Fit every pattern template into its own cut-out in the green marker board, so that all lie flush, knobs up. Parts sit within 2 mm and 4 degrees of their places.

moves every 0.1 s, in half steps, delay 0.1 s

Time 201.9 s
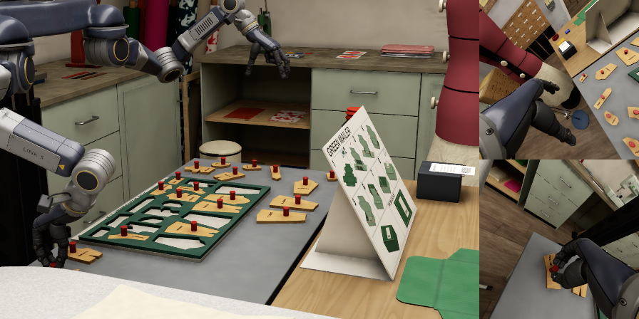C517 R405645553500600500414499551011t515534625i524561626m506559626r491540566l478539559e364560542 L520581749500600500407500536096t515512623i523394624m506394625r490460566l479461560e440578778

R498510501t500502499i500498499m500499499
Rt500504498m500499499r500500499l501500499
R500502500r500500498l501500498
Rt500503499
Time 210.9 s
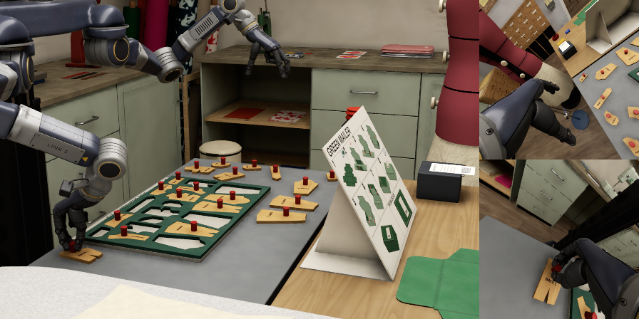C517 R408647580500600500414500551008t515533625i524556626m506557626r490540566l478539559e372560542 L520581749500600500407500536096t515512623i523394624m506394625r490460566l479461560e440578778

Rt501503499i499496499m500499499
Rt501505499r500500499l501500499
R500498500500502500500r500501498l501500498
R501488502500506500500
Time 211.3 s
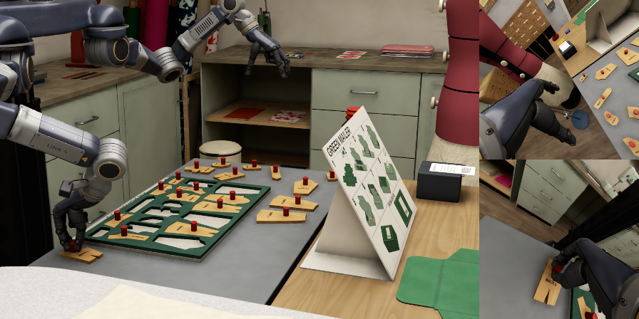C517 R408647579500600500414500551007t515533625i524554626m506556625r490540565l479539559e372560542 L520581749500600500407500536096t515512623i523394624m506394625r490460566l479461560e440578778

R504474505500514500500r500501498
R514458512500536500500
R523450519500558500500e467484499
R531456522500574500500e459490500
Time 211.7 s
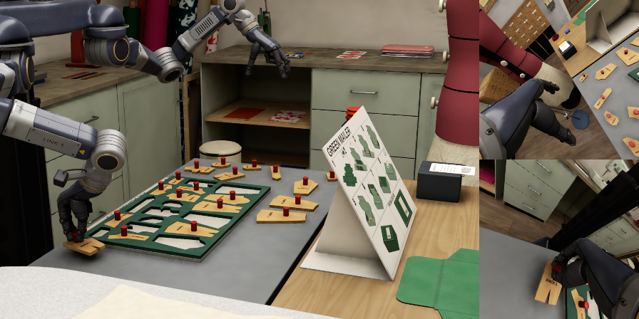C517 R410640581500600500426500567007t515534625i524554626m506557625r490541563l479539557e369559542 L520581749500600500407500536096t515512623i523394624m506394625r490460566l479461560e440578778

R537466526500584500500e455494501
R538482530501590497500e452502505
R538496528501592497500e447508507
R538500528502592499500e449508508
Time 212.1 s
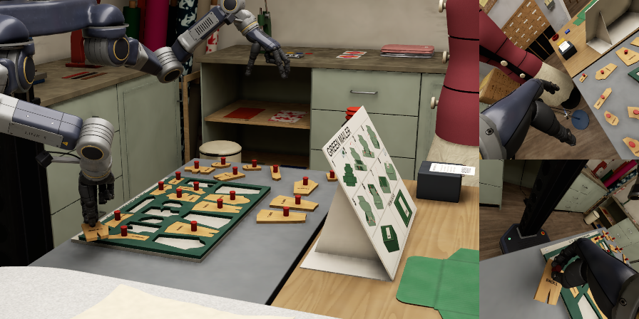C517 R419634587500600500481500598007t515534625i524554626m506557625r490541563l479539557e360557542 L520581749500600500407500536096t515512623i523394624m506394625r490460566l479461560e439578778

R536500528500590500500e456496508
R533500527499582498500e470486506
R532500524499572498500e486476504
R526500520499564498500e501466502
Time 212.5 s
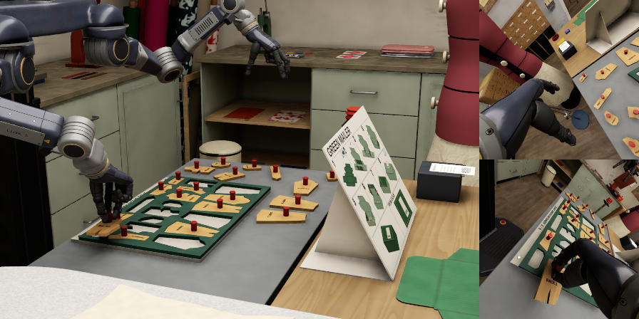C517 R427634593500600500544500590007t515534625i524554626m506557625r490541563l479539557e351556544 L520581749500600500407500536096t515512623i523394624m506394625r490460566l479461560e440578778

R522500517498556501500e521450498
R520500516498548501500e542438498
R517500515499542498500e557428502
R514498514500536500500e554440504
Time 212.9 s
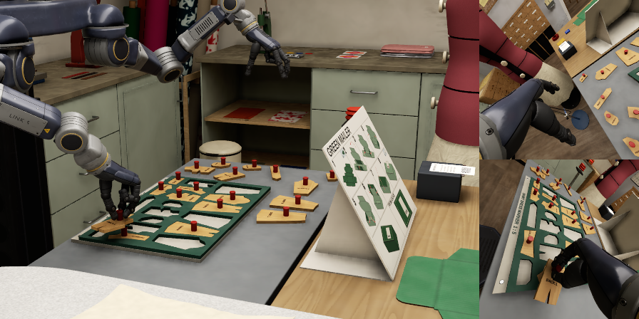C517 R432635596499600499576502565007t515534625i524554626m506557625r490541563l479539557e356546543 L520581749500600500407500536096t515512623i523394624m506394625r490460566l479461560e440578778

R510496513501530502500e526490500
R509498511498528501500e488552492
R510498509498530501500
R515498509496538502500
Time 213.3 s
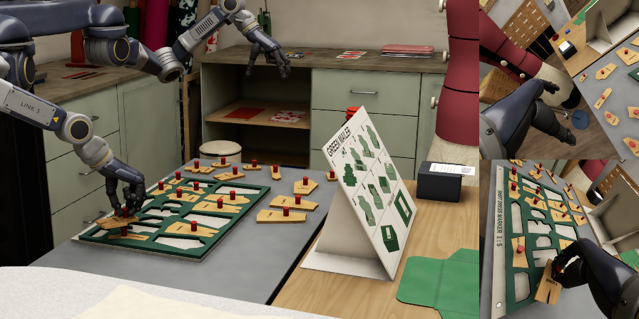C517 R435634599498600498588503547007t515534625i524554626m506557625r490541563l479539557e361543543 L520581749500600500407500536096t515512623i523394624m506394625r490460566l479461560e440578778

R521498515493552503500
R530498520493564503500
R535498522490572502500
R533508523488574503500e624600528
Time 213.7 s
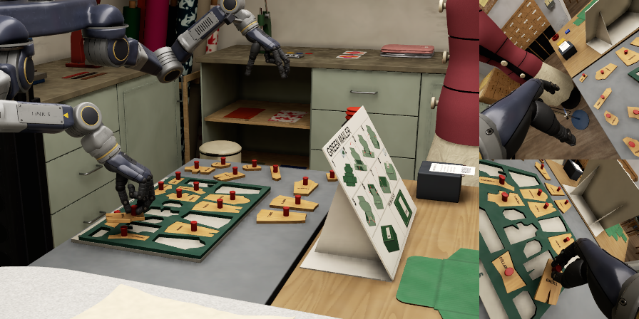C517 R440634603494600496600506507007t515534625i524554626m506557625r490541563l479539557e363567543 L520581749500600500407500536096t515512623i523394624m506394625r490460566l479461560e440578778

R532522524488570503500e633584544
R523528519489552505500
R511526511493530503500
R502518506494514502500
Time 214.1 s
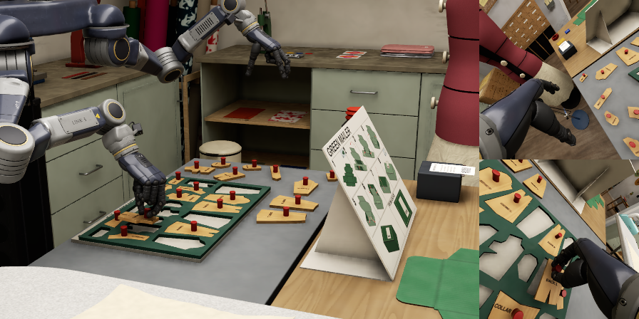C517 R446638607489599492593508463007t515534625i524554626m506557625r490541563l479539557e387586550 L520581749500600500407500536096t515512623i523394624m506394625r490460566l479461560e440578778

hold
hold
hold
R499500498
R498502496504504498500
